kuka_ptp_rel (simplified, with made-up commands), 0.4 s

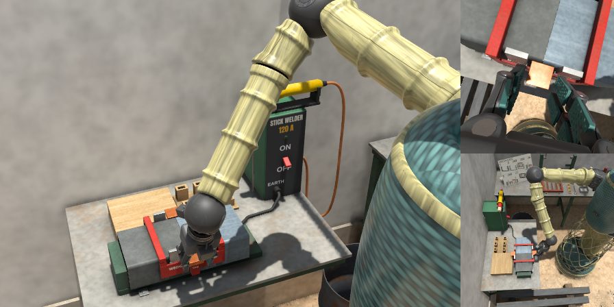R joints 105 16 41 115 -119 -59 135, 663 -53 123, 37 -18 -91, -43 -90 0, 48. Torso joints 768. Base. Camera -63 582 1049, 58 -61 -55, -73 -69 -1

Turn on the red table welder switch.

PTP_REL {A1 4.72, A2 3.80, A3 -0.01, A4 3.52, A5 2.37, A6 0.01, A7 -3.12}
